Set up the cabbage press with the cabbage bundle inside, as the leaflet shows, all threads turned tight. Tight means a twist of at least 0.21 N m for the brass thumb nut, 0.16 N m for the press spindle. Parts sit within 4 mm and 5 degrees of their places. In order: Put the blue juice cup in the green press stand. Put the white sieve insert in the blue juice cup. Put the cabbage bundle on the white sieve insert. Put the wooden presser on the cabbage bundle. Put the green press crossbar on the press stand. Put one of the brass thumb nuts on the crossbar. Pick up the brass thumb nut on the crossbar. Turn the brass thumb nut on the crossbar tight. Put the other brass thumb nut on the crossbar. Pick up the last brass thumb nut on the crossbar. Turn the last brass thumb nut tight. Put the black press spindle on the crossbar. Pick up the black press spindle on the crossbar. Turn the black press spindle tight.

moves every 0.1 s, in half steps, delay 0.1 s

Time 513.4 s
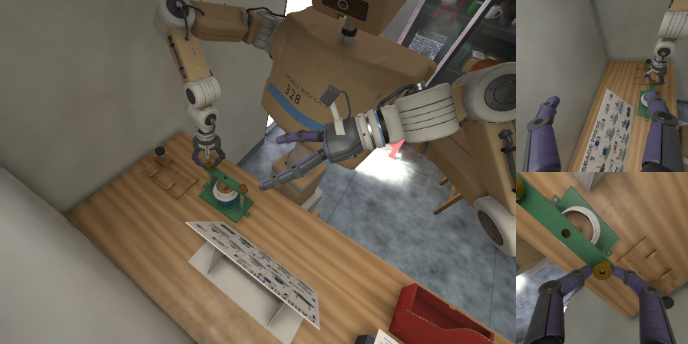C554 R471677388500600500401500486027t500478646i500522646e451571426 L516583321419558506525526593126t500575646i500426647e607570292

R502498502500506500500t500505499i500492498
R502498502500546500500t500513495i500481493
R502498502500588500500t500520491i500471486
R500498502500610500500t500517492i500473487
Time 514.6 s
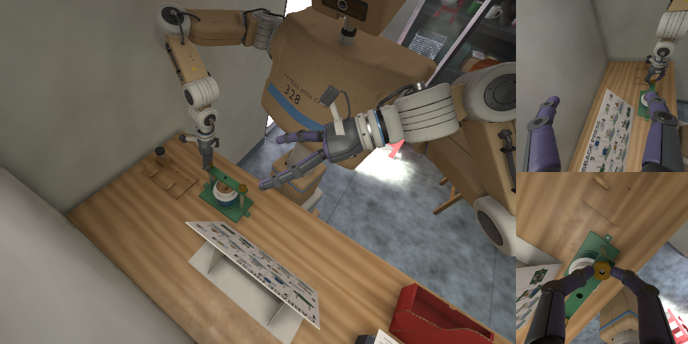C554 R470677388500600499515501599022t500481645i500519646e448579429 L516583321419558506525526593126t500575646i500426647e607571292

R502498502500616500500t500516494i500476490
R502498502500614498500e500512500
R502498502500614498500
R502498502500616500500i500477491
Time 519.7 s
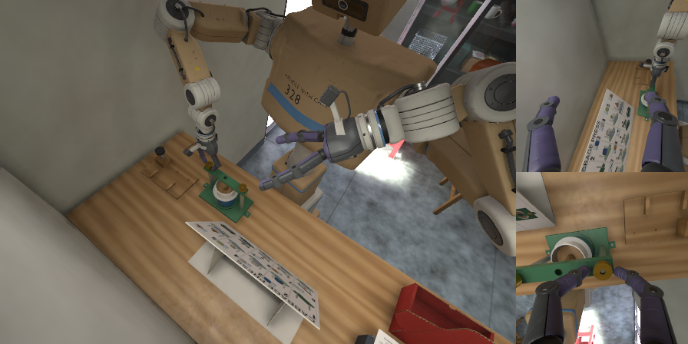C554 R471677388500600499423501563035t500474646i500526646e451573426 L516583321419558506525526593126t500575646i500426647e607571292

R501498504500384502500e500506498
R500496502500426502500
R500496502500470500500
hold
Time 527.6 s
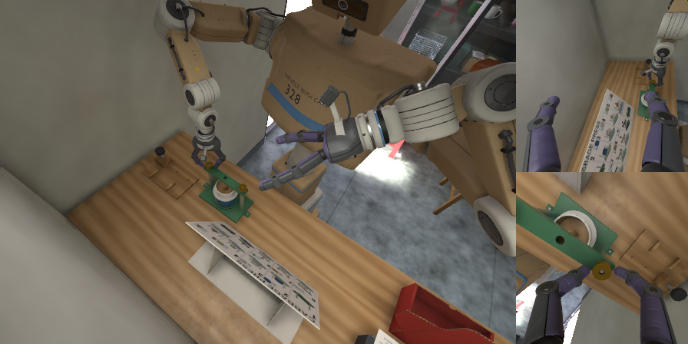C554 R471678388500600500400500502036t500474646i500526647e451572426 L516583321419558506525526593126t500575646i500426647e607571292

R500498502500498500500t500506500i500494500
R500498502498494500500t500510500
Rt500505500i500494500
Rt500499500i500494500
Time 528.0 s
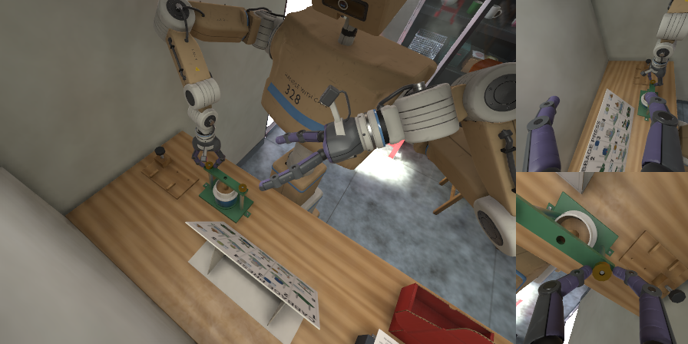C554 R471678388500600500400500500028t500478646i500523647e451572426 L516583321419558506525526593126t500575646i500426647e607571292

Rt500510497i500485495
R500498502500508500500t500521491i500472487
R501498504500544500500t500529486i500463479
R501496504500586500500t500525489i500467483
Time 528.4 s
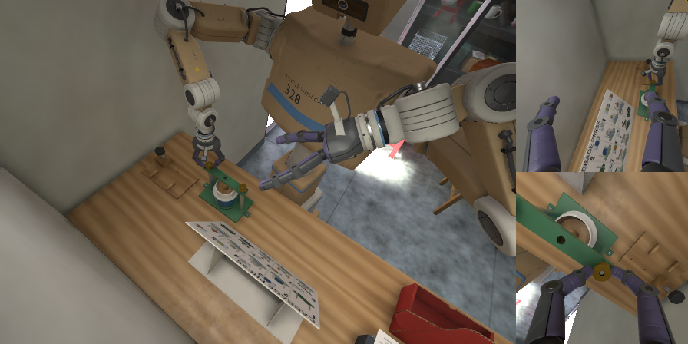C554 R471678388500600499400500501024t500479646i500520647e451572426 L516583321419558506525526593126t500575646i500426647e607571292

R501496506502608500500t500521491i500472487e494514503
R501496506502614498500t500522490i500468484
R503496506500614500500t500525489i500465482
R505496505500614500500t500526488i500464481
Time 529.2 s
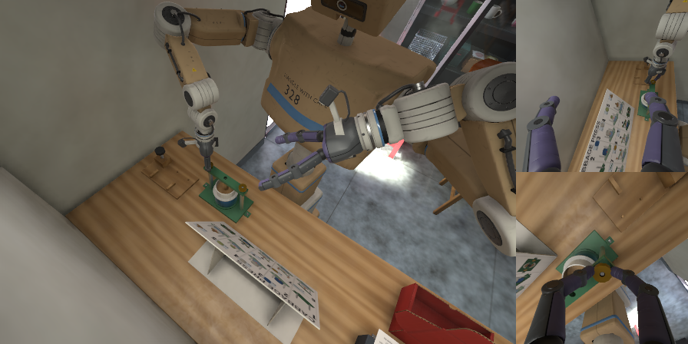C554 R470678388500600499493500600021t500481645i500519646e448578428 L516583321419558506525526593126t500575646i500426647e607571292

R506496501500612498500e498514500
R508496499500612500500
R508496499500614500500
R506496497498612498500
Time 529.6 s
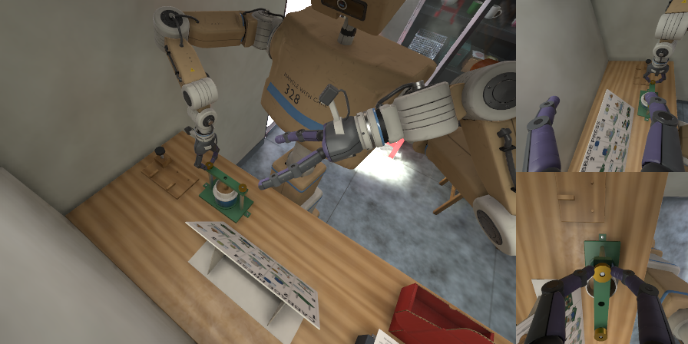C554 R470678389500600500567500574022t500481645i500519646e448581429 L515583322419558506525526593126t500575646i500426647e607570292

R506496497498616498500
R505496495500616498500e498510500
R503496495500614500500e501500496
R503496495500612500500e501492496
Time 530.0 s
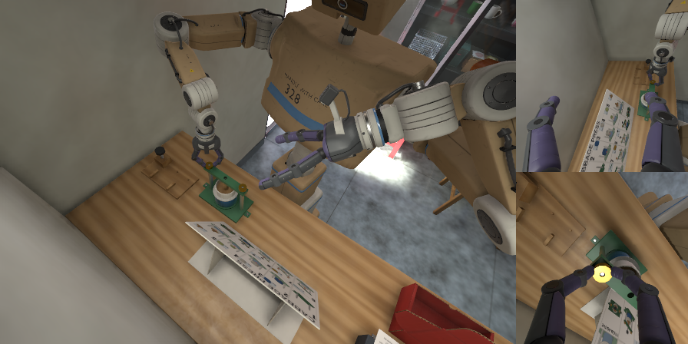C554 R470678389500600500600500503022t500481645i500519646e447585430 L516583322419558506525526593126t500575646i500426647e607571292

R501496494498612500500
R499496494498612500500e500508500
R499496496498606500500e502496498
R497496496498600500500
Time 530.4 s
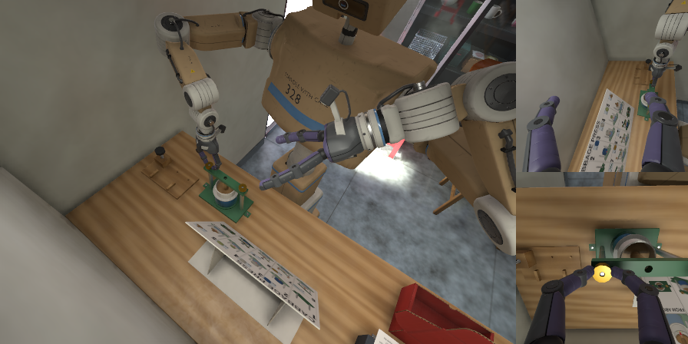C554 R471678389500600500572500431022t500481645i500519646e447585430 L516583322419558506525526593126t500575646i500426647e606571292

R497496496498590500500
R495496497498578500500e502506500
R496496499498564500500
R496496499498552500500e505488495
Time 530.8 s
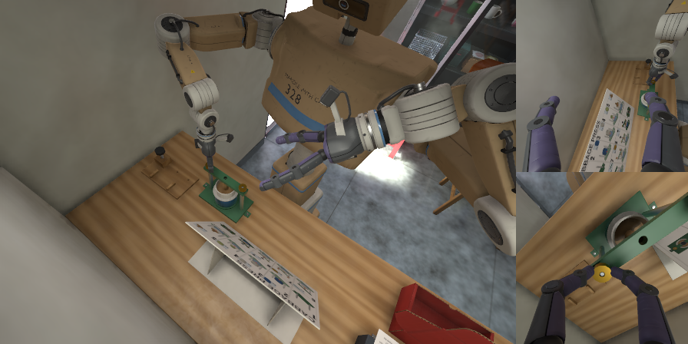C554 R471678389500600500518500402022t500481645i500519646e447586430 L516583321419558506525526593126t500575646i500426647e606571292

R496496499500530500500
hold
R494496501
hold
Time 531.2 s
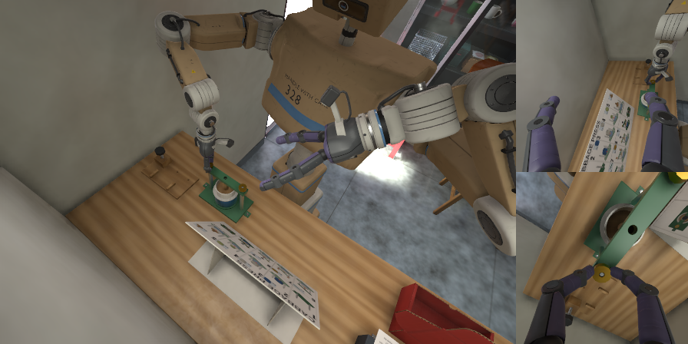C554 R471678388501600500494500400021t500481645i500519646e447584429 L516583321419558506525526593126t500575646i500426647e606571292

R494496501498504502500
R494496501498518502500
R494496501498530502500
R494496501498524500500
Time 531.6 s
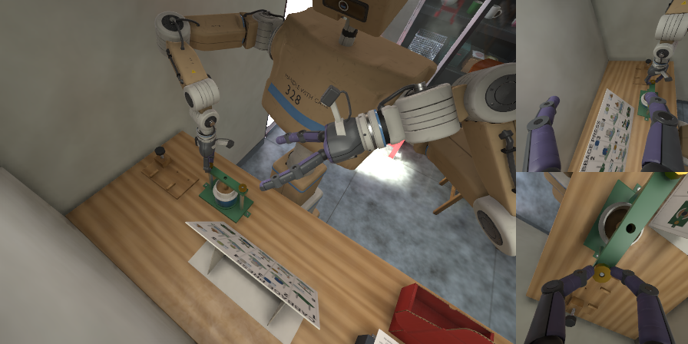C554 R471678388500600500487500401021t500481645i500519646e447584430 L516583321419558506525526593126t500575646i500426647e606571292

hold
hold
R492496501500520502500
R492496501500534502500
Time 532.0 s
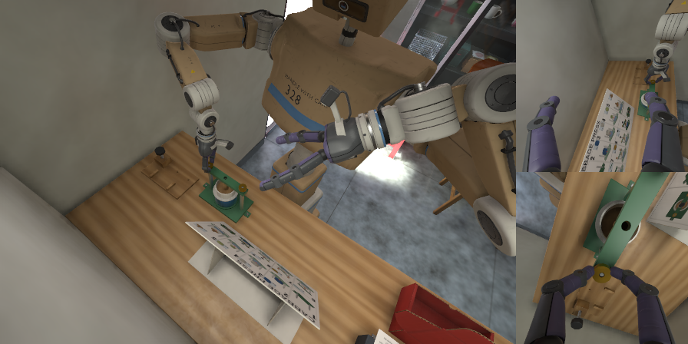C554 R471678388501600500479500402021t500481645i500519646e447585430 L516583321419558506525526593126t500575646i500426647e606571292

R494496503500526502500
R494496503
R494496503498504500500
Re502490500
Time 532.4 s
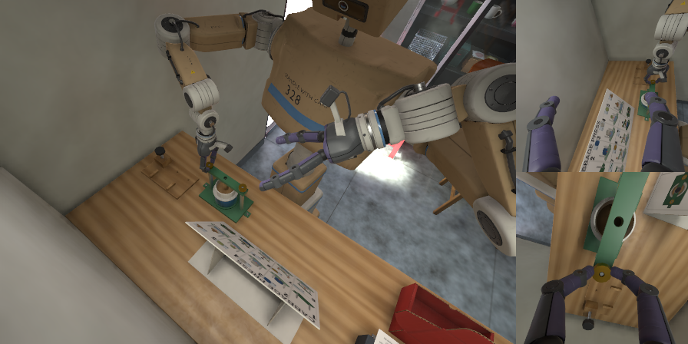C554 R471678388500600500466500406021t500481646i500519646e447586430 L516583321419558506525526593126t500575646i500426647e606571292

hold
hold
R496496503500524500500
R496496503500542500500
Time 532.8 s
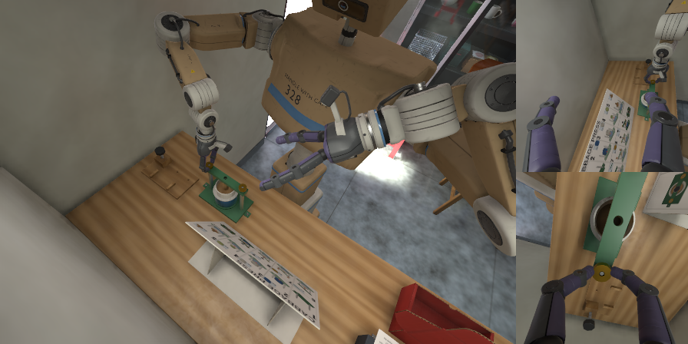C554 R471678388500600500464500407021t500481645i500519646e447584430 L516583321419558506525526593126t500575646i500426647e606571292

R498496502500534500500
hold
hold
hold
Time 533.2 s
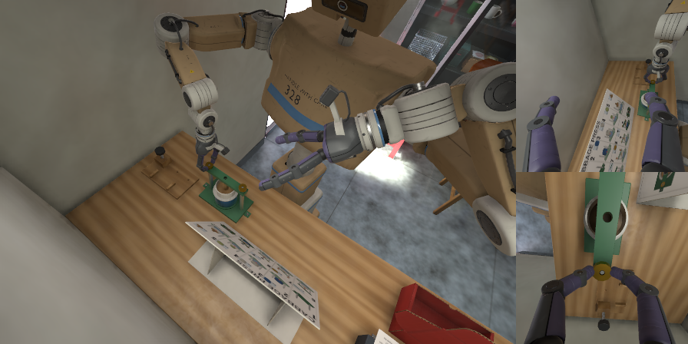C554 R471678388501600500447500415021t500481645i500519646e447585430 L516583321419558506525526593126t500575646i500426647e606571292

Rt500513495i500481493
Rt500499500i500499500
Rt500498500i500502500
Rt500497500i500504500
R500498502t500496500i500506500
Rt500495500
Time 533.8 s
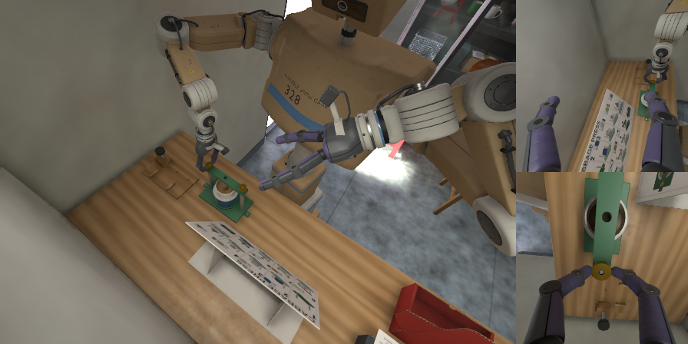C554 R470678388500600500447500415028t500477646i500522646e447585430 L516583321419558506525526593126t500575646i500426647e606571292

hold
Rt500499500
R503498504500478502500
R503498504498436502500
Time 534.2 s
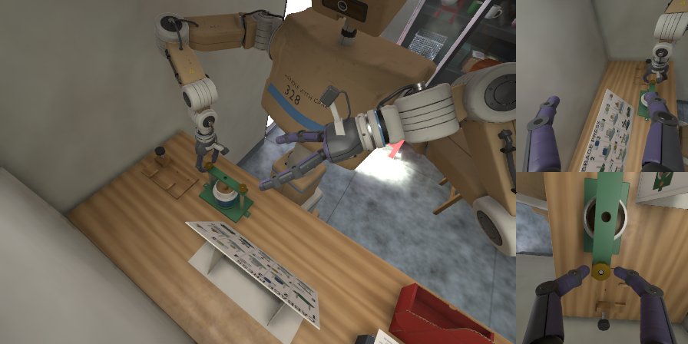C554 R470678388500600500447500415036t500473646i500526647e447585430 L516583321419558506525526593126t500575646i500426647e606571292

R502498502498404500500
R500496502500392500500
R500496502500388500500e505482493
R501498504500392500500
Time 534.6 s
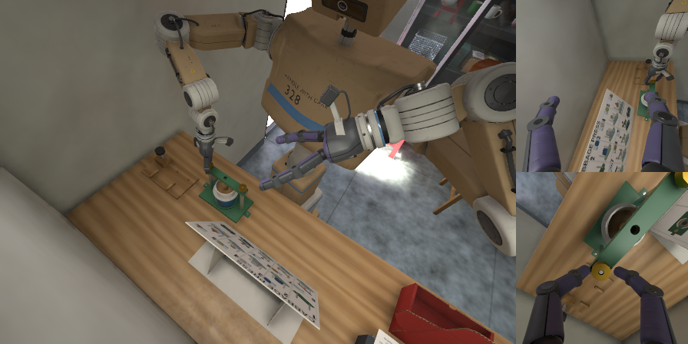C554 R470678388500600499512499401036t500474646i500526647e447584430 L516583321419558506525526593126t500575646i500426647e606571292

R502498502500392500500
R502498502500388500500
R501496504500414502500e503484495
R501496504500456500500
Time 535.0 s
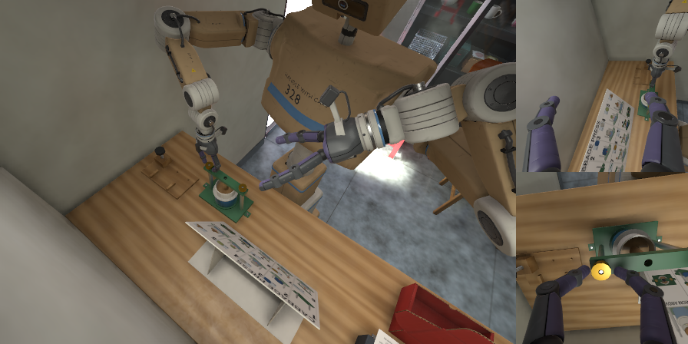C554 R471678388500600500578500437036t500474646i500526647e448581429 L516583321419558506525526593126t500575646i500426647e607571292

hold
hold
hold
R502498502500508500500t500505500i500490500
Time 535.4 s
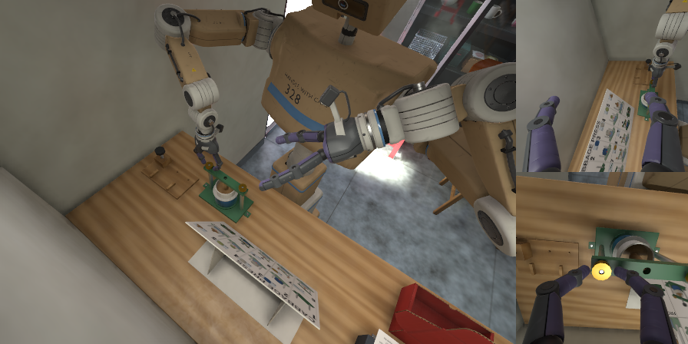C554 R471678388500600500584500446036t500474646i500526647e448579428 L516583321419558506525526593126t500575646i500426647e607570292

R502498502500514500500
Rt500505500i500495500
R501498504498504500500t500501500
Rt500510496i500486494
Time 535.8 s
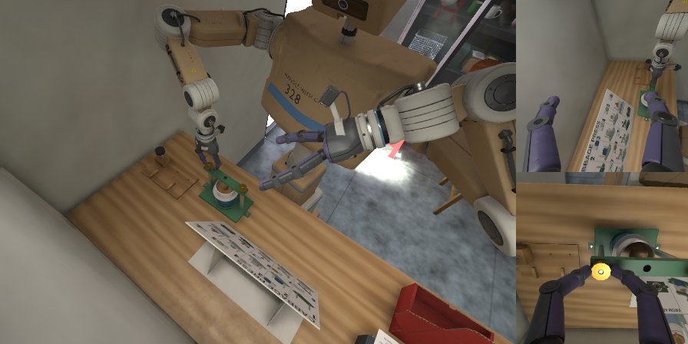C554 R471678388500600500581500441026t500477646i500520647e448580428 L516583321419558506525526593126t500575646i500426647e607570292

R502498502500504500500t500520492i500471486
R502498502500518500500t500526488i500463479
R500496502500532500500i500464480
R501496504500538500500t500526488
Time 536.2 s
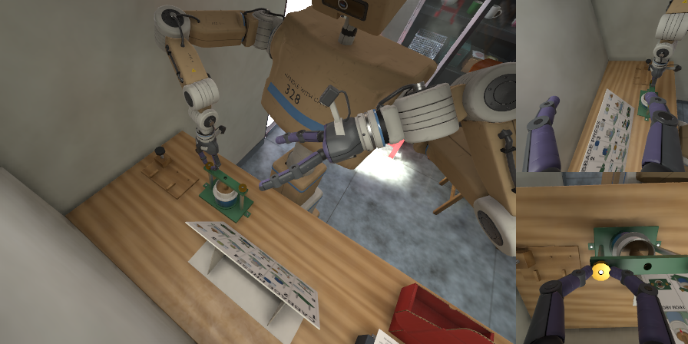C554 R471678388500600499576499435022t500479645i500517646e448580429 L516583321419558506525526593126t500575646i500426647e607570292

R501496504500536500500
R501496504500530500500
R503496504500524500500
R502496502500516500500
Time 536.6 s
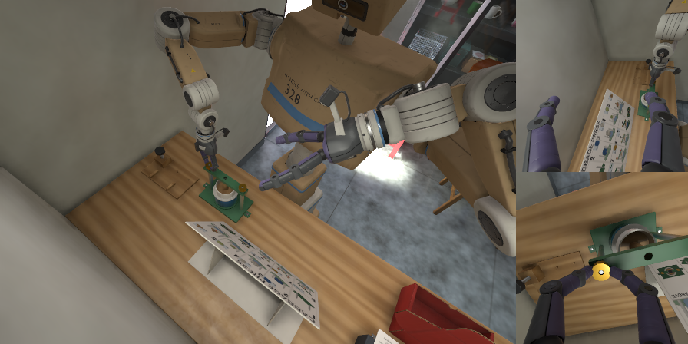C554 R471678388500600500559500420022t500479645i500518646e448581429 L516583321419558506525526593126t500575646i500426647e607570292

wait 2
Rt500520492i500472487
Rt500507498i500490497
Rt500499500i500501500
Rt500497500i500503500
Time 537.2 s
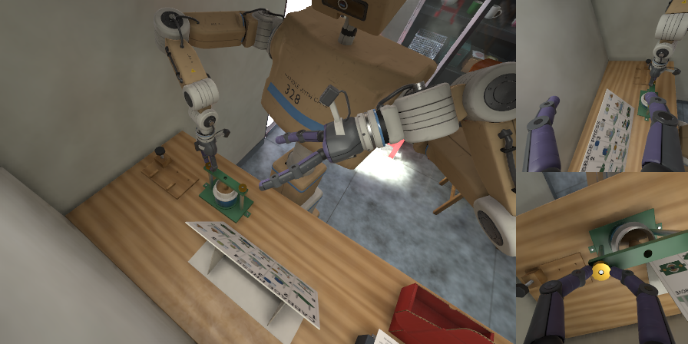C554 R471678388500600500556500417023t500478646i500518646e448582429 L516583321419558506525526593126t500575646i500426647e607570292

R501498504t500496500i500504500
hold
hold
Ri500503500
Ri500503500
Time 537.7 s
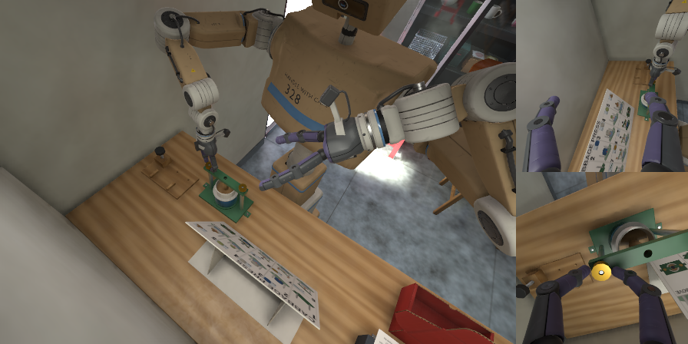C554 R471678388500600500555500417033t500474646i500523646e447582429 L516583321419558506525526593126t500575646i500426647e607570292

Ri500503500
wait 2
R497472505500496500500t500494500i500506500e504474501
R485450509502492500500t500492500i500508500e500460512
R453458522508482499500t500493500
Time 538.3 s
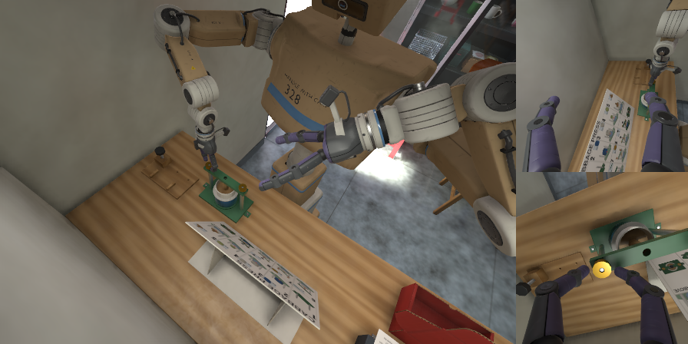C554 R470675389500600500557500418041t500471646i500528646e448580429 L516583321419558506525526593126t500575646i500426647e607571292

R419484536515474495500
R396504544517468493500i500502500
R390512545515466493500
R392518547511464494500
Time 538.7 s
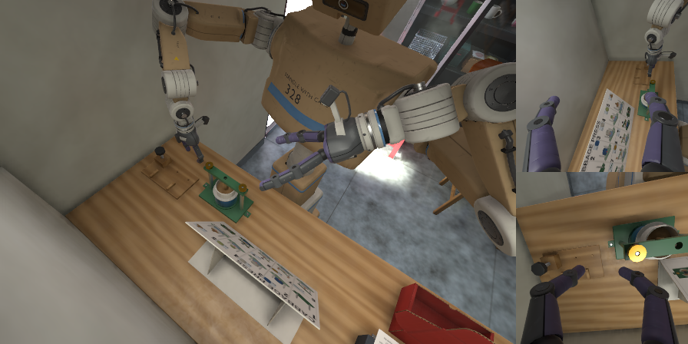C554 R453672395503599509571504430051t500466646i500533646e446576435 L516583321419558506525526593126t500575646i500426647e607571292

R395520550506462497500
R400520555496462499500
R406520558490462500500e481522554
R411518564484462503500e478534575
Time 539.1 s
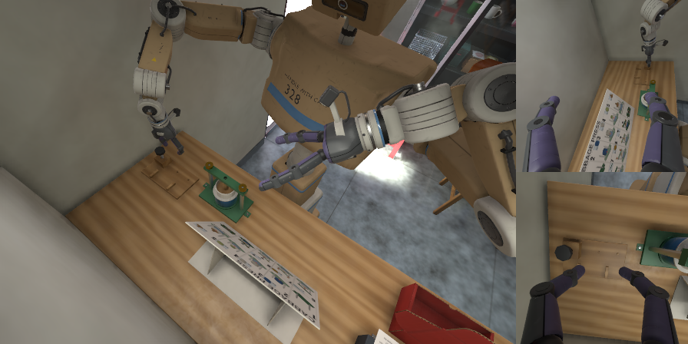C554 R431677406504599512587502451051t500466646i500534646e443578440 L516583321419558506525526593126t500575646i500426647e607570292

R420518566483464505500e481530582
R433518560485466505500e487526569
R453520544490472504500e493526542
R476526524494484503500
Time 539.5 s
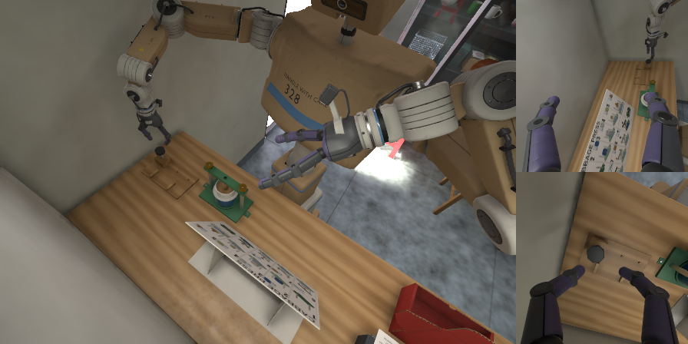C554 R415681418501600502597499474051t500466646i500534646e440584456 L515583322419558506525526593126t500575646i500426647e607570292

R493532509
R502518500
hold
R504498501
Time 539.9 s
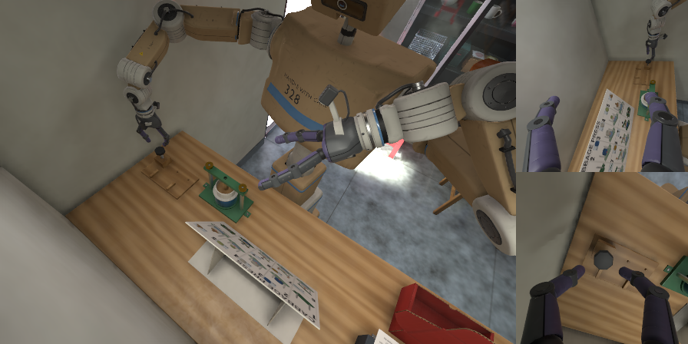C554 R413686420500600500598500478051t500466646i500534646e439588459 L515583322419558506525526593126t500575646i500426647e606571292

hold
hold
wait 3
R504496499
R506496499
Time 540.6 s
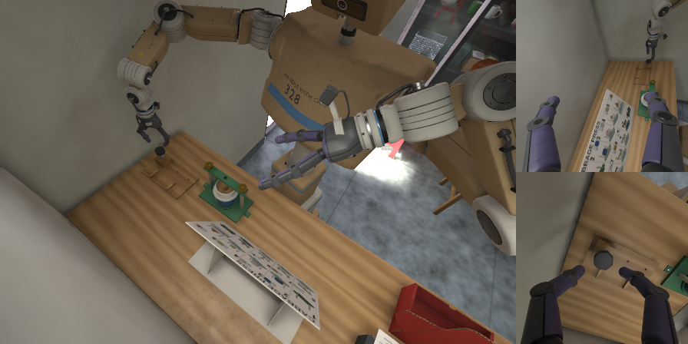C554 R413687420500600500598500478051t500466646i500534646e439588459 L515583322419558506525526593126t500575646i500426647e607571292

hold
hold
hold
R504514499
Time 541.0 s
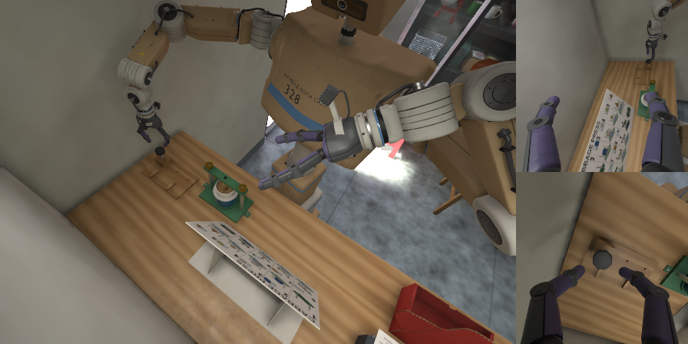C554 R413687419500600500598500478051t500466646i500534646e439588459 L515583322419558506525526593126t500575646i500426647e607571292

R506532499
R506542499
R504542501
R502536502
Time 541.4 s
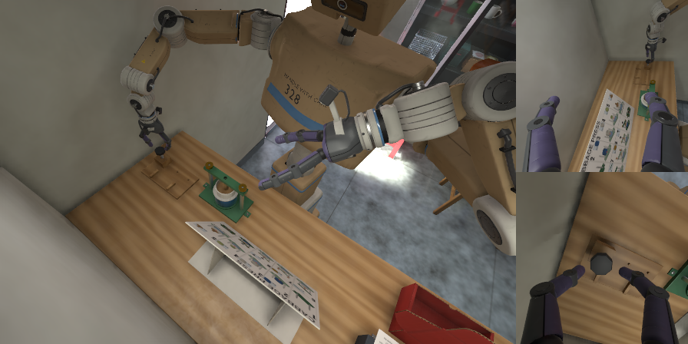C554 R414693419500600500598500478051t500466646i500534646e439591457 L515583322419558506525526593126t500575646i500426647e607571292

R502528502
R502512502
hold
hold
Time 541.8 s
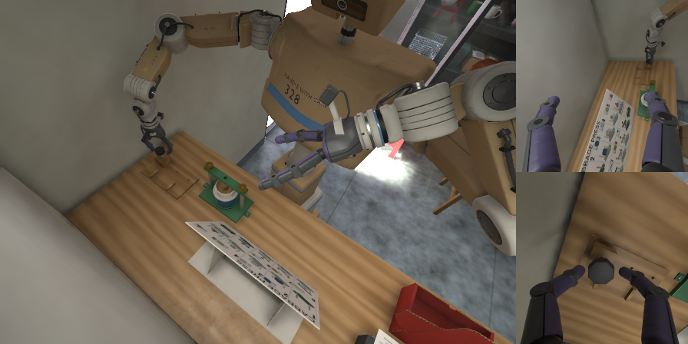C554 R414699419500600500598500478051t500466646i500534646e440596455 L515583322419558506525526593126t500575646i500426647e607571292

Rt500506500i500494500
Rt500512500i500488500
Ri500488500
Rt500506499i500491498
Rt500513495i500478492
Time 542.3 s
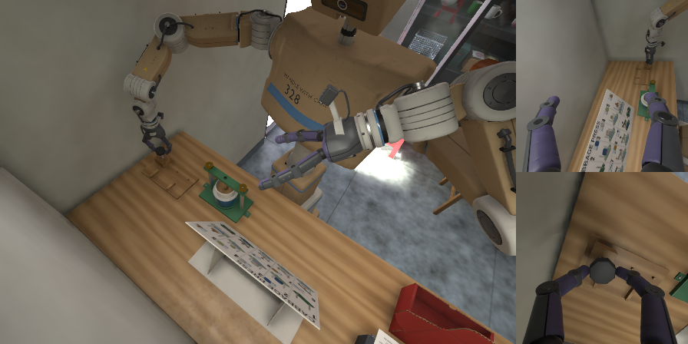C554 R414699419500600500598500478037t500474646i500527647e440595455 L515583322419558506525526593126t500575646i500426647e607571292

Rt500523490i500465484
Rt500525489i500465483
Rt500526489i500463483
hold
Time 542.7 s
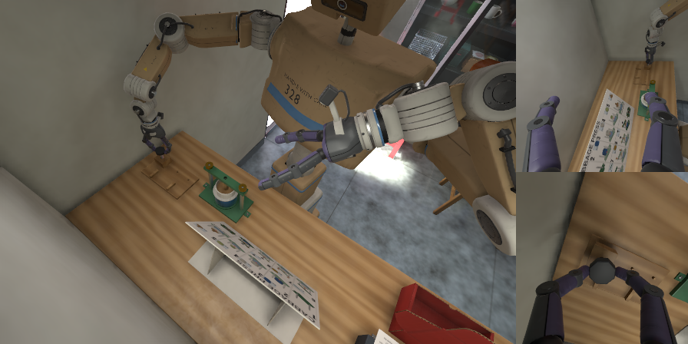C554 R414699419500600500598500478034t500475645i500526646e440596455 L515583322419558506525526593126t500575646i500426647e607571292

Rt500525490
hold
R502492502
R502468502
R504442499500496500500
R510432488500478500500
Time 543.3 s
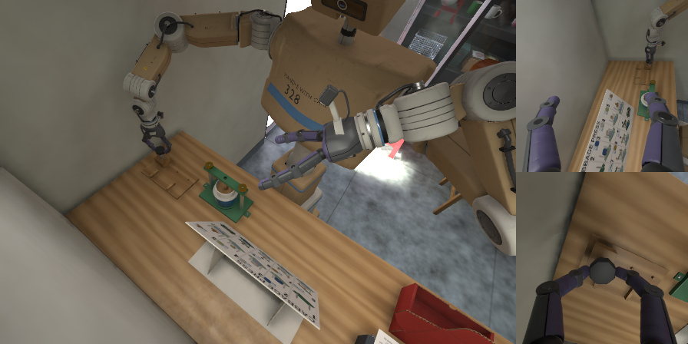C554 R414697419500600500598500478034t500475645i500526646e440594456 L515583322419558506525526593126t500575646i500426647e607571292

R518442475500456500500
R532452450502432500500
R545460428502416500500
R553464418502410498500
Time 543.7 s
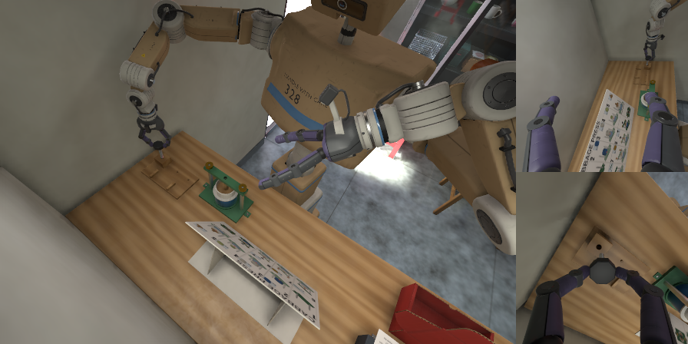C554 R417685414500600500600500507034t500475645i500526646e440587455 L515583322419558506525526593126t500575646i500426647e607571292

R558464421502410498500
R557464428502408498500
R558464435500408498500
R557466442500408498500
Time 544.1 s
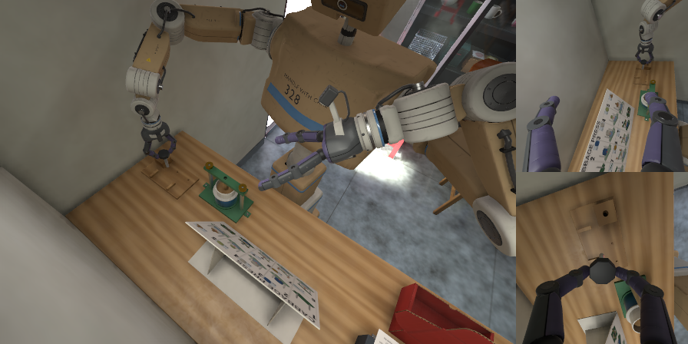C554 R428678397500600501575499566034t500475645i500526646e443581442 L516583321419558506525526593126t500575646i500426647e606571292

R555468452500410498500
R556468458499410496500e520484460
R557468464499410496500e519486466
R556468472500410498500
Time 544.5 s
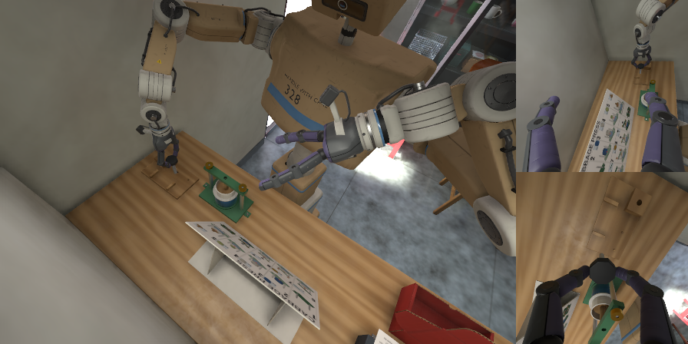C554 R439672386501600502519498598034t500475645i500526646e447575433 L516583321419558506525526593126t500575646i500426647e607570292

R557470478500410498500
R560470482498408498500
R560472486497410496500
R561472492498410498500
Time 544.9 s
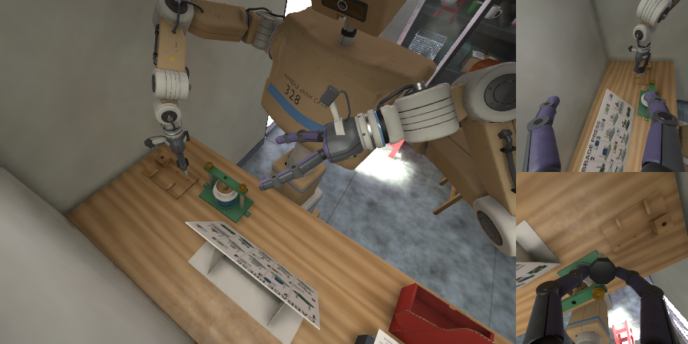C554 R451666380501600502455499589034t500475645i500526646e451570428 L516583321419558506525526593126t500575646i500426647e606571292

R562472496498410498500
R566472497498408498500
R567474499500410498500
R571476500500408498500
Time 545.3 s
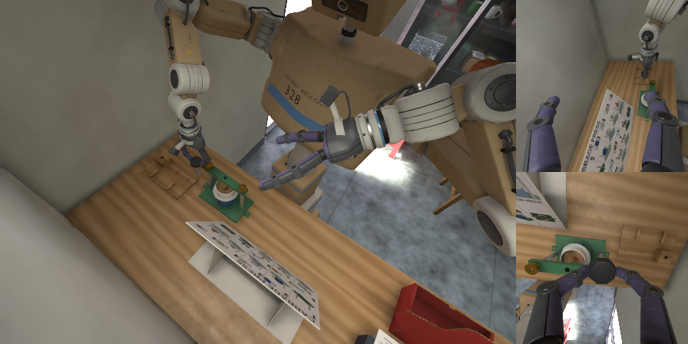C554 R464661379501600501410500544034t500475645i500526646e455563425 L516583321419558506525526593126t500575646i500426647e606571292

R571478500498410498500
R571478498498412498500
R569480499498412500500e537470478
R557486499500418500500e537474478
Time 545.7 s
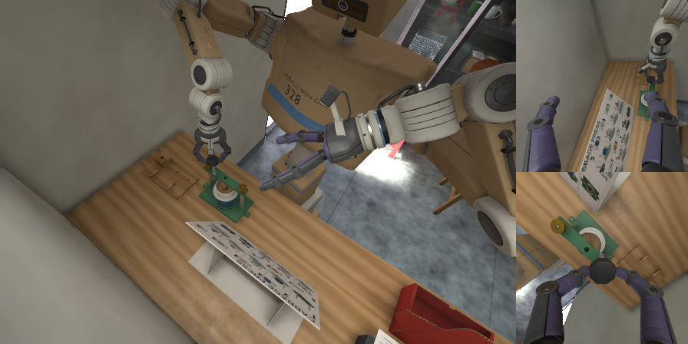C554 R478657378500600500402500480034t500475645i500526646e461557422 L516583321419558506525526593126t500575646i500426647e606571292

R540492499500430500500
R520506501500456498500
R507518503500480498500
R499514504
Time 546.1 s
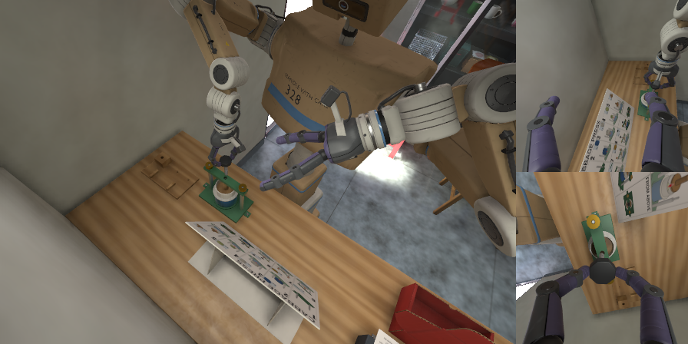C554 R487656377500600500423500437034t500475645i500526646e467553418 L516583321419558506525526593126t500575646i500426647e606571292

hold
R500498502498500500500
hold
hold
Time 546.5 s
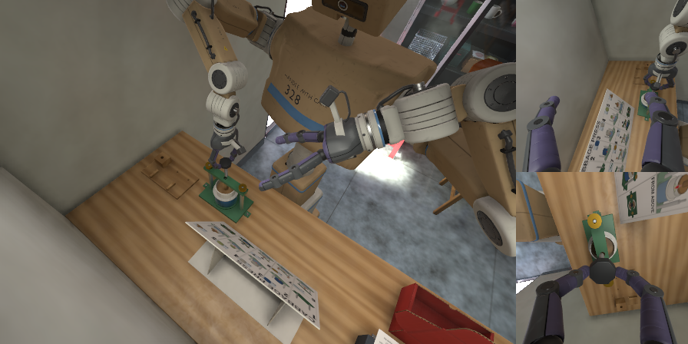C554 R487658377500600500424500435034t500475645i500526646e466554417 L516583321419558506525526593126t500575646i500426647e606571292

R501496504
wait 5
R499498504
R497498507
hold
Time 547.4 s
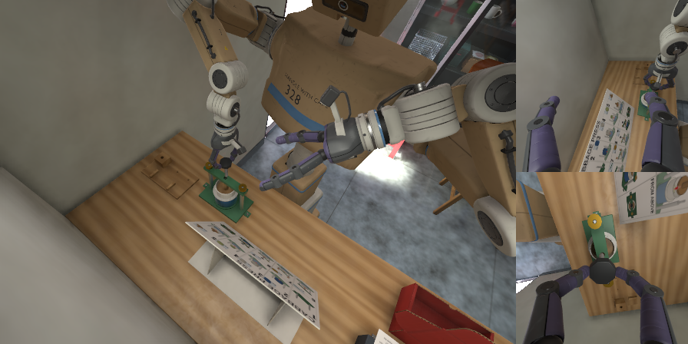C554 R487658377500600500424500435034t500475645i500526646e466554417 L516583321419558506525526593126t500575646i500426647e606571292

hold
hold
R500500502
R499504504
R497508505
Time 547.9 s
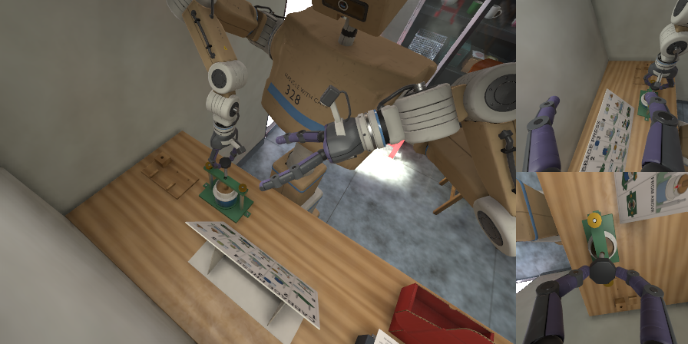C554 R487658377500600500424500435034t500475645i500526646e466555417 L516583321419558506525526593126t500575646i500426647e606571292

R497508505
R497510505
R499510504
R501510504
